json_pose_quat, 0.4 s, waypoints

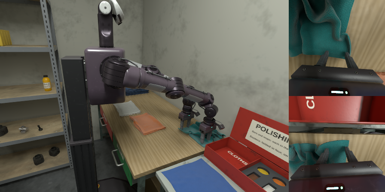R 644 -155 851, 0 0 -100, -97 -25 0, 53. L 597 18 851, 0 0 -100, -98 -22 0, 54. Base. Camera 9 -819 1441, 28 90 -34, 96 -29 3
{"right": {"position": [0.644, -0.155, 0.851], "rotation": [0.000, -0.791, 0.612, 0.002], "gripper": 0.053}, "left": {"position": [0.597, 0.018, 0.851], "rotation": [0.001, -0.782, 0.624, 0.001], "gripper": 0.054}, "base": [0.000, 0.000, 0.000]}

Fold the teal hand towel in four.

{"right": {"position": [0.644, -0.155, 0.841], "rotation": [0.001, -0.790, 0.613, 0.001]}, "left": {"position": [0.596, 0.016, 0.841], "rotation": [0.002, -0.781, 0.624, 0.000]}}
